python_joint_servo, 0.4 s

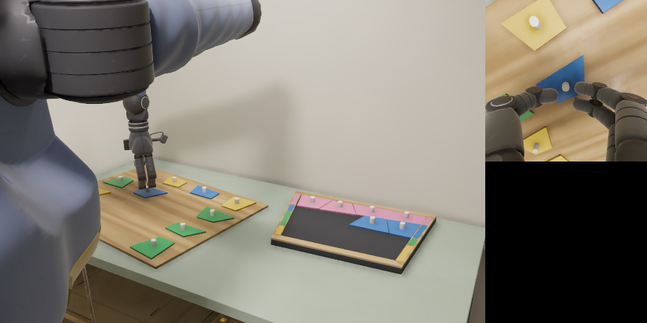R joints 94 16 -116 81 -68 8 -50, 839 -47 35, -3 -4 -100, -90 -43 5, 24, tips 0 -24 159, 15 23 160, -15 22 160. Torso joints 758. Base. Camera -517 -470 600, 94 8 -33, 8 -100 0
arm.servo_j([1.641, 0.277, -2.028, 1.416, -1.193, 0.141, -0.867])
arm.gripper.move(0.024)
arm.move_thumb(0.000, -0.024, 0.159)
arm.move_index(0.015, 0.023, 0.160)
arm.move_middle(-0.015, 0.022, 0.160)
torso.move(0.758)
base.move(0.000, 0.000, 0.000)

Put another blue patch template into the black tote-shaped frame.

arm.servo_j([1.618, 0.270, -2.036, 1.398, -1.177, 0.130, -0.884])
arm.gripper.move(0.010)
arm.move_thumb(0.000, -0.017, 0.159)
arm.move_index(0.015, 0.014, 0.160)
arm.move_middle(-0.015, 0.014, 0.160)
